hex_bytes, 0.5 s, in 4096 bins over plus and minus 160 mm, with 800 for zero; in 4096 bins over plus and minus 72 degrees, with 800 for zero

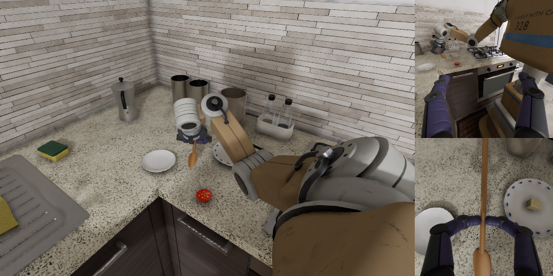R -40 482 651, 5 81 58, 100 0 -9, 5, tips 0 -12 129, 0 9 130. L -309 355 36, 88 13 46, 47 -7 -88, 126, tips 0 75 146, 0 -74 147. Camera 566, 0 58 81, 100 0 0

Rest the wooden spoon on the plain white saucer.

5EB2C48129426D45A3FFF8008008008008008007FE7FE7FB800800800000800800800800800800
